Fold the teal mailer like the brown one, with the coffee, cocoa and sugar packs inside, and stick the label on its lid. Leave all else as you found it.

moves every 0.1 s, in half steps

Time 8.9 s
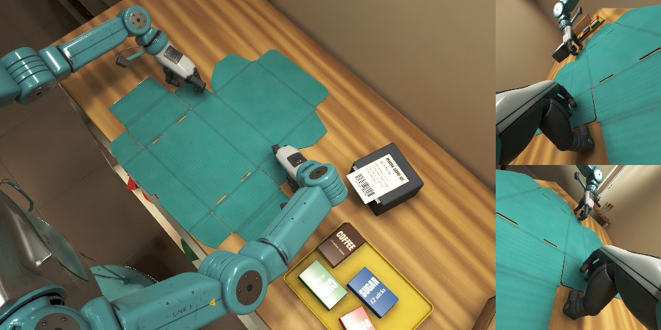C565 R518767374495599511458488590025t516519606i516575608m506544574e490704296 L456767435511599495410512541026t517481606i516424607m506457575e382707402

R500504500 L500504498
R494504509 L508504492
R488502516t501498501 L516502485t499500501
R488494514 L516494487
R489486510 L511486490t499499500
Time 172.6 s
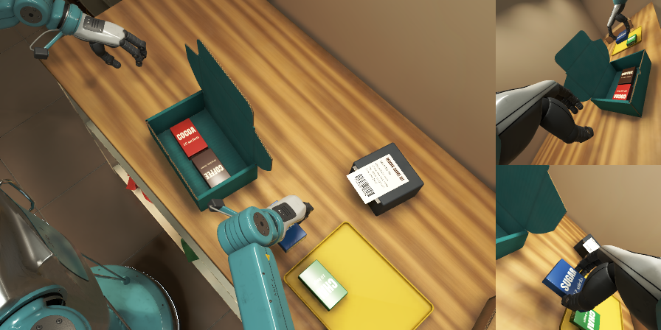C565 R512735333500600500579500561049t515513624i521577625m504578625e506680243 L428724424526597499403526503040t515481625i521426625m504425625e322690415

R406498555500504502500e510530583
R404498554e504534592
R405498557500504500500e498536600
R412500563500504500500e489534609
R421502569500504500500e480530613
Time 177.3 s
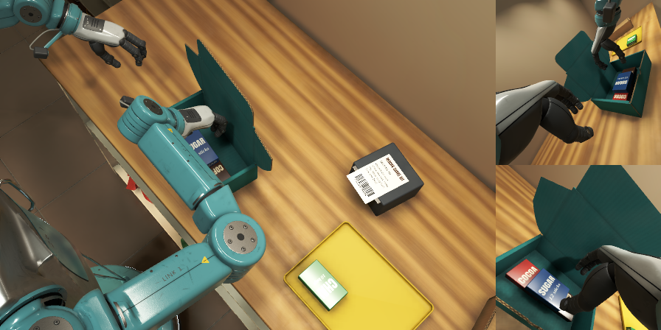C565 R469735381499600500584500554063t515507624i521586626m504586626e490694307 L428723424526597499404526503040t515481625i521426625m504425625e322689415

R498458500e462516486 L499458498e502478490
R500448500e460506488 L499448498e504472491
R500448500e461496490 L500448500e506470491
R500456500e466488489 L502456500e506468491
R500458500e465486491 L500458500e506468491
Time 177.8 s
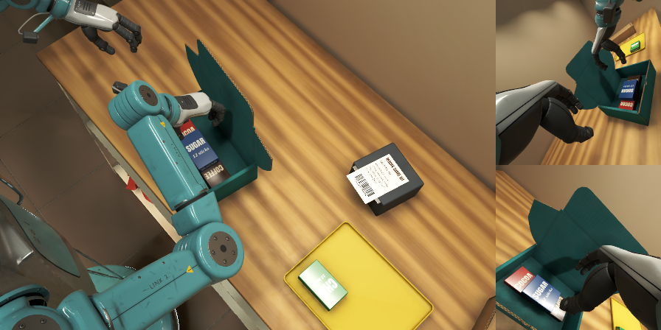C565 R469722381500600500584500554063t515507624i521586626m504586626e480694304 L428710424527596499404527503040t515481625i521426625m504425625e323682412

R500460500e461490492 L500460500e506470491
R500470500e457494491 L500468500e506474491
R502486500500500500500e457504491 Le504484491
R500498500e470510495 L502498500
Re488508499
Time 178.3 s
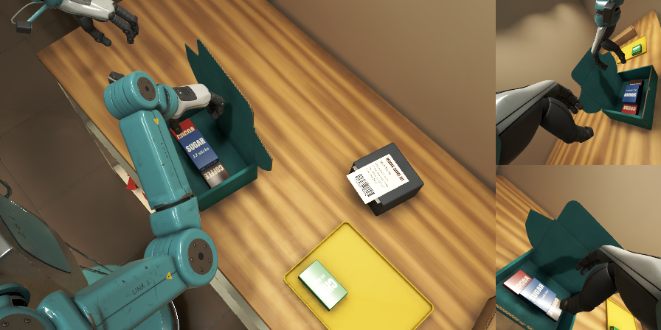C565 R469716381500600500584500554063t515507624i521586626m504586626e470694302 L428704424527596499404527503040t515481625i521426625m504425625e324677410

R500500502500500500500
hold
R500496500t500501500i500499500m500499500 Li500499500
R497474495506496491500t500505500i500496500m500495500 L508512494501510504500t500505500i500494500m500495500
R490444489513492481500 L518532484504524507500
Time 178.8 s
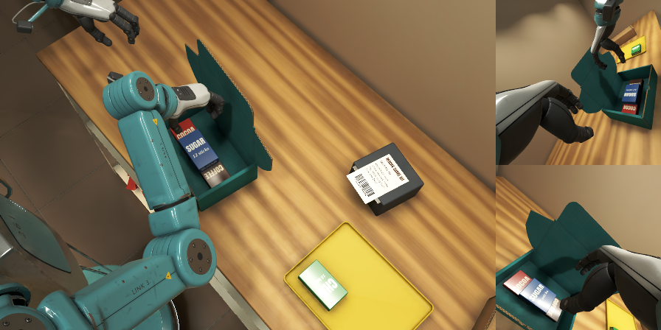C565 R469714381502600502583497555061t515509624i521585626m504585626e470694302 L428705424526597498404526506042t515482625i521425625m504424625e325677410

R490424489516492477500t500505500i500495500m500495500 L526544478506534510500
R496416493516494479500t500501500i500499500m500499500 L528544478506536510500
R510414502510500484500t500505500i500496500m500498500 L529544476506536510500
R523414514507504489500t500502500i500498500 L529546476506534510500
R539422526507506496500t500504500i500496500m500497500e518454527 L529546476504534509500
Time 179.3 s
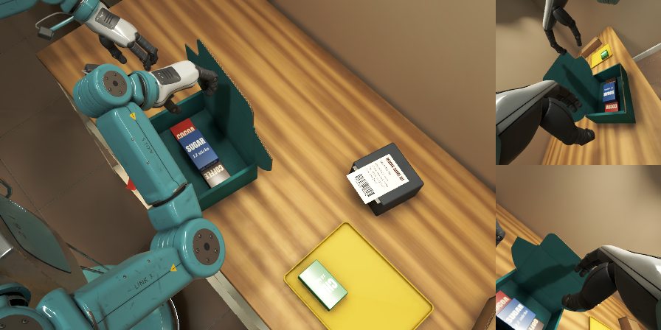C565 R471692381518597513580477556050t516515625i521580626m504580626e473688306 L435717418516599497409516537050t515486625i521421625m504421625e339682410

R551436533512504501500t499500500i500499500m500499500e521460516 L527546476504534509500
R566458541516500508500e523476499 L529544476506536510500
R577480548521496514500t500499500i500501500m500501500e522492487 L529546476506536510500
R561494538518496511500e516500485 L529546476506536510500
R529500517511498505500 L527546476506534510500
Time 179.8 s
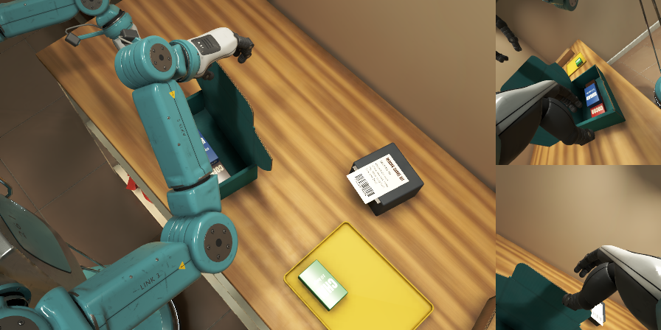C565 R487683392512596527581475553049t515515625i521579626m504579626e479682306 L442729411507600497425507566050t515486625i521421625m504420625e356684409

R503500503 L527544476506534510500
L527544476506534510500
L521530483504524507500
L508512494501510502500
L500502500500502500500
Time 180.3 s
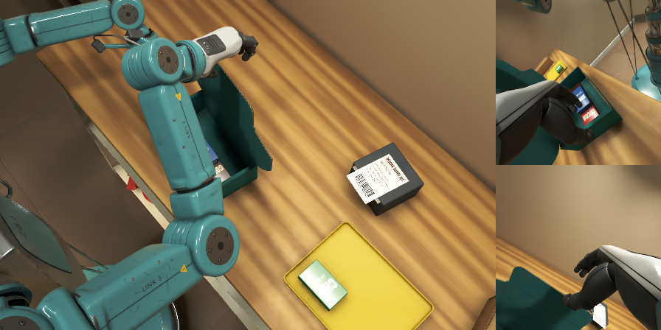C565 R487683392511595529581474552049t515515625i521579626m504579626e479682306 L448738406500600500442500582050t515486625i521420625m504420625e370684405

hold
Rt500501500i500499500m500498500 Lt500497500i500501501m500501500
R500514500t500505500i500495500m500494500 L500514500t500493500i500505501m500505500
R500530500 L500532500i500505500
R500542500t500505500i500494500m500494500 L500544498t500495500i500506500m500505500
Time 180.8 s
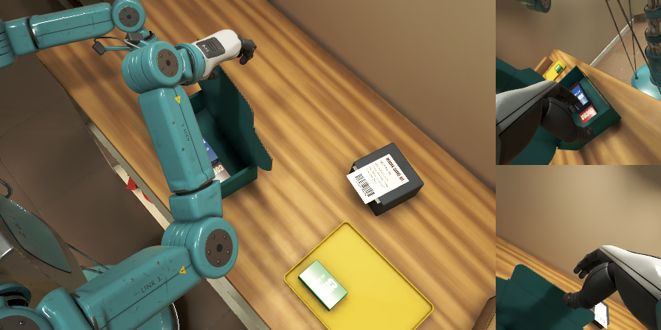C565 R487686392511595529581474553041t515518625i521575626m504575626e478684305 L447741406500600500442500582041t515480625i521424626m504424625e371685404

R500544500t500505500i500494500m500494500 L500544498t500496500i500507500m500505500
R500544500t500504500i500494500m500494500 L500544500t500496500m500505500
R500540498t500504500i500494500m500494500 L500544502t500495500i500507500m500505500
R500530498t500505500i500494500m500494500 L500532500t500495500i500507500m500505500
R500514500t500505500i500494500m500494500 L500514498t500495500i500507500m500505500
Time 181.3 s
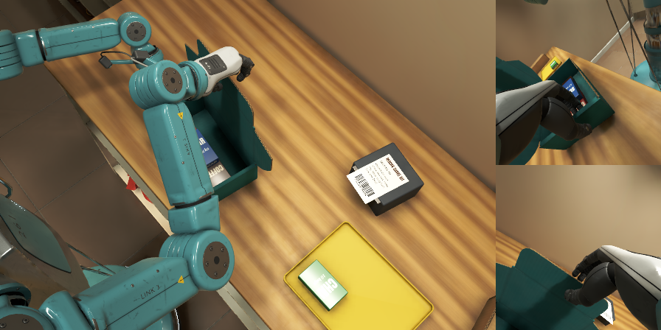C565 R487696392511595529581474552026t515524625i521566626m504566626e477689301 L447752406500600500442500582026t515474625i521434626m504432625e374688400

Rt500505500i500494500m500494500 Lt500495500i500507500m500505500
Rt500505500i500494500m500494500 L500500500t500495500i500507500m500505500
Rt500505500i500494500m500494500 Lt500495500i500507500m500505500
Rt499505500i500494500m500494500 Lt500494500i500507500m500505500
Rt499506500i500493500m500494500 Lt499494499i500507499m500506499
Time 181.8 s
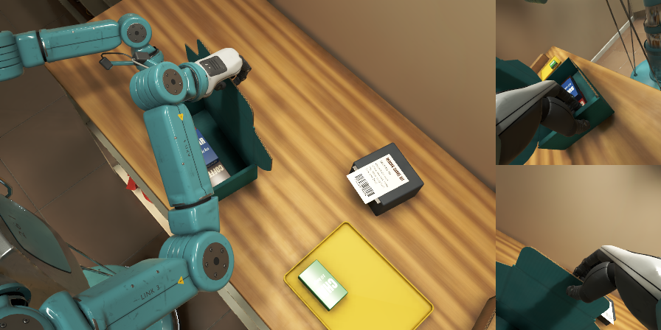C565 R487696392511595529581474553010t515532625i521557626m505556626e477689301 L447753406500600500442500582010t516467625i521444626m504439626e374688400

Rt500506499i500493499m500494499 Lt499499500i500503499m500506500
Rt500506499i500495499 Lm500505500
Rt500505500 Lt500499499m500505500
R493502496504500491500t500505498i499496498 Lt501491498i500507498m500501499
R484504490514500479500t501512496i499491497m500496498 Lt502483495i499511496m500502498
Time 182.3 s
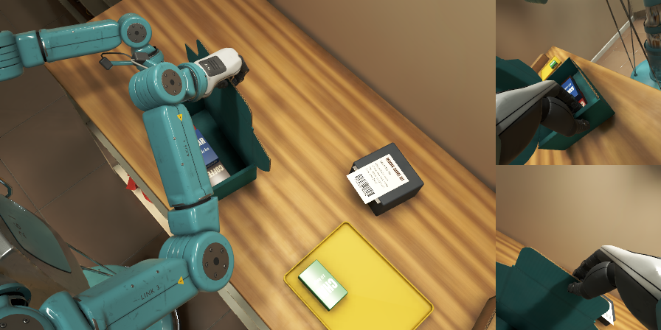C565 R487696392514594530580472552000t515537625i521552626m504552626e477690300 L448753406500600500442500582007t515467625i521446626m504445626e374688400

R479510484519500472500t502518492i498487494m500494496 Lt502477492i499515494m500505497
R479514484520500470500t502518493i499486494m500493496e499526463 Lt502478492m500506497
R481520485520500470500t502518493i499486494e499524465 Li499515494
R483528487518500469500
R484534490517500471500
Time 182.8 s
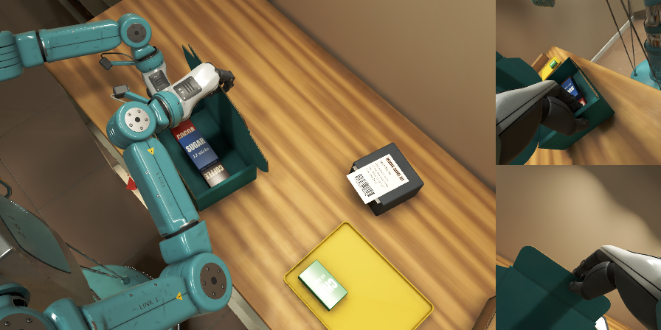C565 R482698389538580546569442544000t516539623i523552626m504551625e476697292 L447753406500600500442500581004t515465625i523447626m504445625e374688400

R488542491517500471500t501516494i497484493
R493550494517500471500t501516494i497485494
R498556500515500471500
R501556502515500471500
R505550503518500469500e490510491
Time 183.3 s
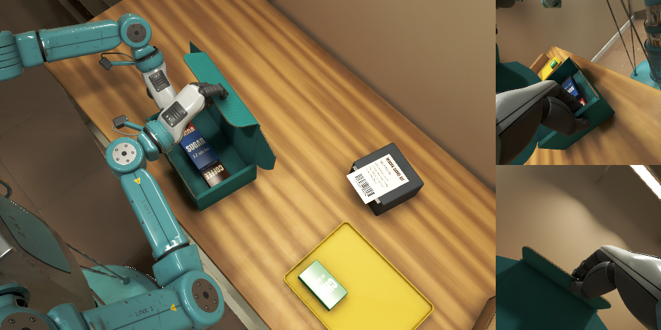C565 R481705388557558558550419532000t515540623i522552626m503553626e472702285 L447753406500600500442500581004t515465625i523447626m504445625e374688400

R507548504520500470500e490506500
R511546505517500471500t502518493i498487495
R507538504511500480500
hold
R504514501
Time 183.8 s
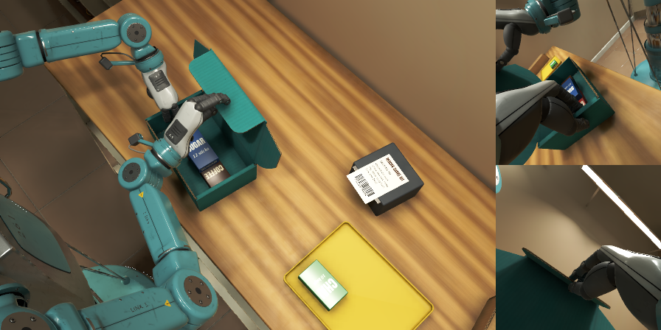C565 R482711389567535565530407520000t515538624i523552626m503554626e470704286 L447753406500600500442500581004t515466625i523447626m504445625e374688400

hold
Rt502517493i497489495m501491496 Lt502480493i497514494
R500502500494500509500t501508497i498495498m500496498 Lt501491498i498506498m500502499
R497488497487502517500t500499500i501500500m500501500 Lt500501500i501500500m500499500
R495480497484502525500i501501500 Li501499500
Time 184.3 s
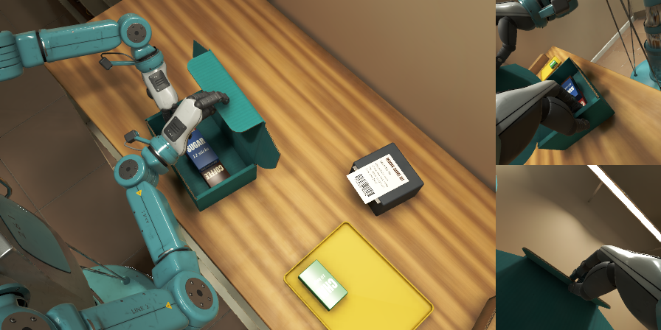C565 R481709388565543563537410524002t515537624i523553626m503555626e470704286 L447753406500600500442500582007t515467625i523446626m504444625e374688400

R495476497484502525500t500498500i501501500m500502500 Lt500501500i501498500m500498500
R495476497484500523500t500498500i500502500m500503500 Lt500501500i500498500m500497500
R497476497486500521500t500496500i500503500m500504500 Lt500503500i500496500m500496500
R495476497489500518500t500491500i500515500m500509500 Lt500509499i499488499m500491500
R489476493489500518500t500486500i499517498m500513499e506492510 Lt500512499i499485499m500487500
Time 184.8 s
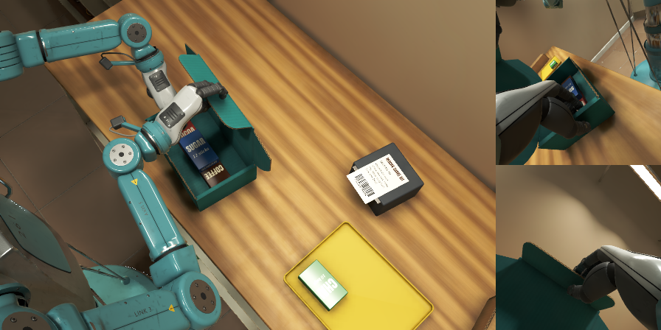C565 R479704387555562556553423534017t515530624i524563626m503562626e471703286 L447753406500600500442500582021t515473625i523438626m504437625e374688400

R481472487490500516500t500483500i498517498m501516499 L501478502t500514499i499482499m500485500
R472466481491500512500i498511499m501512500 L501448502t500508500i499488500m500489500
R465464475491500510500t500494500 L499434504i499494500
R465466469493500513500 L496436507498496501500
R482474454492500516500 L492446515491488502500
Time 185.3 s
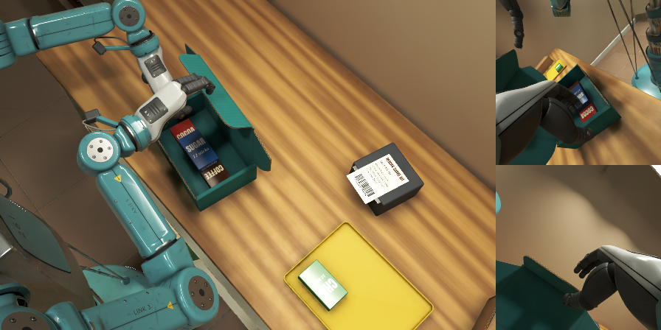C565 R471695380546573551562433540045t515516624i521577625m504577625e470703287 L447739408500600499440500580045t515483624i521423625m504424625e371685404

R507488438490498522500e519502466 L489460520487478503500
R532502421489498528500e533500440 L484472523484472504500
R545510412488498532500e538498421 L484476525483470504500
R549512409487496534500e537492410 L483476527483468504500
R550512414489496534500e536486406 L483476527483468504500
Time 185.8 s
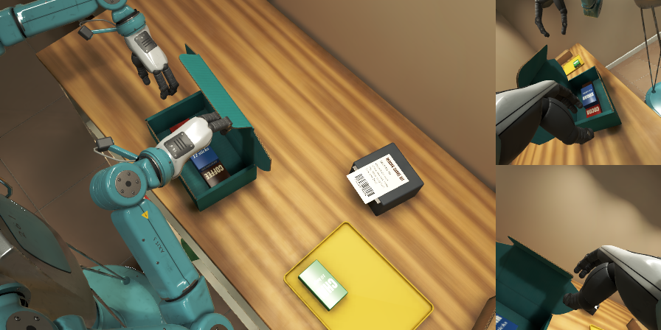C565 R479697358522587544576457548045t515516624i521577625m504577625e478702271 L443731414498599484421508561045t515483625i521423625m504424625e365684407

R552516433494498533500e529482408 L481476526483468504500
R554522458502498532500e521480417 L481478528482468506500
R556526483511498532500 L481478528482468506500
R558530498515500532500 L483478527483468504500e467494510
R559530504517500531500 L487478526483468504500
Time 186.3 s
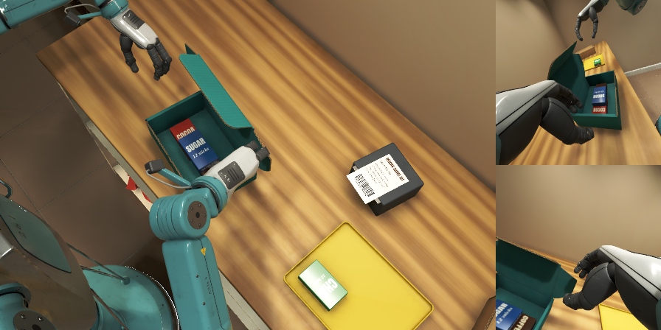C565 R493703351495587550585478547045t515516624i521577625m504577625e483698250 L438725420501595468407512534045t515483625i521423625m504424625e357683410

R559530504519500532500 L494480525481468503500
R559530504519500532500 L506484524481468501500
R561530505517502531500 L517486523481468501500
R561530505517502531500 L521488522481468501500
R558532506519500532500 L523488522482468500500
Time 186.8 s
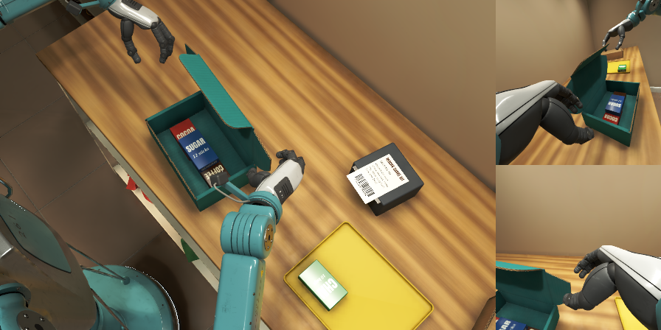C565 R508711353471572563589496545045t515516624i521577625m504577625e483695242 L442721426511588453401514502045t515483625i521423625m504424625e355682410

R540522504513500522500 L524488520484468500500
R518508500 L524488520481468501500
R502500500502500500500 L523488522481468501500
L523488522482468500500
L524488520484468500500
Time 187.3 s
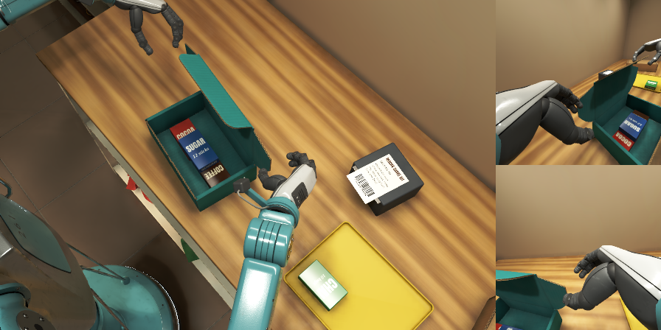C565 R511712353467567567589500545045t515516624i521577625m504577625e484694241 L449717431526579444405510471045t515483625i521423625m504424625e356683410

L522490520483468502500
L522488520481468501500
L522488520482468500500
L522488518482468500500
L522488518482470500500
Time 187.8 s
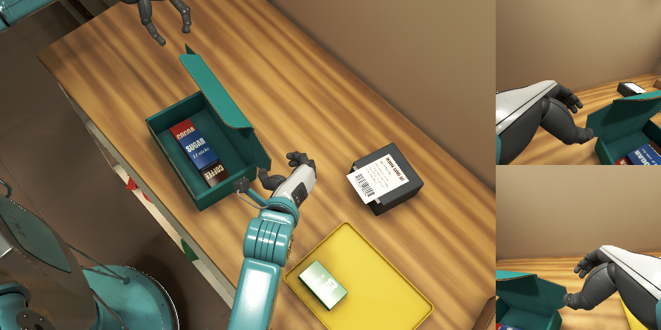C565 R511712353467567567589500545045t515516624i521577625m504577625e484695241 L455713436542569441417502444045t515483625i521423625m504424625e357683409

L517492515487478501500
hold
hold
hold
R493512511t501505500i500497500m500496500 L507512489t500494500i500504500m500504500e497502497
